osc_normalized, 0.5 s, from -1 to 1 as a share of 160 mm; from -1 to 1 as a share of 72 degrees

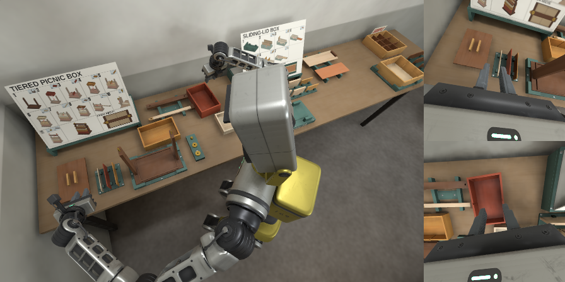R 430 -434 197, 24 -14 -96, -50 -87 1, 36. L 618 312 148, 60 -50 -63, -64 -77 0, 22. Base. Camera 122 300 958, 16 -46 -87, -90 -43 6

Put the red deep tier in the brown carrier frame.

[-0.026, -0.149, -0.464, 0.003, 0.000, -0.056, 0.35, 0.000, 0.000, 0.000, 0.000, 0.000, 0.000, 0.59, 0.000, 0.000, 0.000]
